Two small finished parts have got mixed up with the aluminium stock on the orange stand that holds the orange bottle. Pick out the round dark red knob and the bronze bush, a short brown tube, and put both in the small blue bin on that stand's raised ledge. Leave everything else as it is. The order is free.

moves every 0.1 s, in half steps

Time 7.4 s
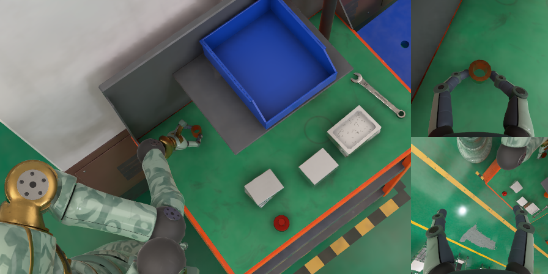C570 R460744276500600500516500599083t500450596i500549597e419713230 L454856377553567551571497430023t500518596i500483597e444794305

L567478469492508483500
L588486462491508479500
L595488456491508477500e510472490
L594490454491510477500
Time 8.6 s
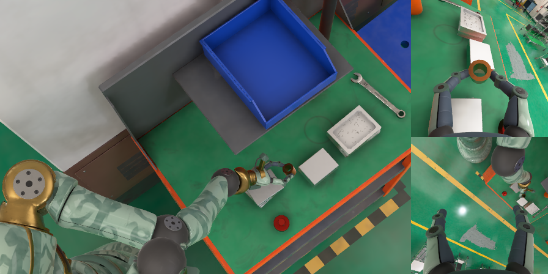C570 R460744276500600500516500599083t500450596i500549597e419713230 L510847347584547527547463419023t500518596i500483597e447784298

L580452454502514491500
L577440460505516495500
L569424477508518498500
L554412494509518502500
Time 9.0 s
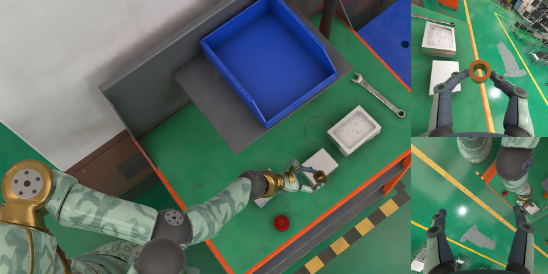C570 R460744276500600500516500599083t500450596i500549597e419713230 L528833339588543517534465413023t500518596i500483597e449778300

L536404515512516508500
L521400532513516511500
L507402548513516513500
L495408561513516513500e508446535
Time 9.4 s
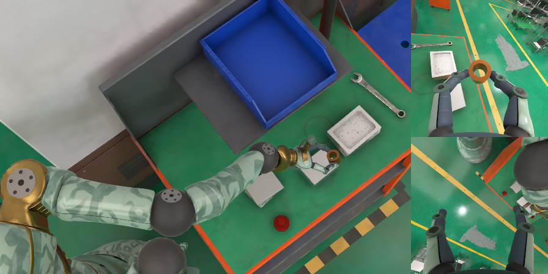C570 R460744276500600500516500599083t500450596i500549597e418713230 L533813347586549511526476406023t500518596i500483597e452762306

L485418569514516515500
L478426575514514515500
L471432582514514515500
L468440587512514516500
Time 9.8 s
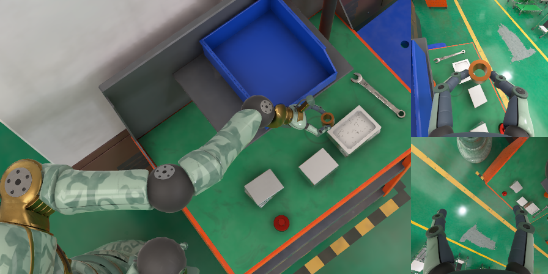C570 R460744276500600500516500599083t500451596i500549597e418713230 L529799362582557508519487403023t500518596i500483597e453753315

L467450589511514514500
L463458592511514514500
L461468593509514512500
L462478588509512512500
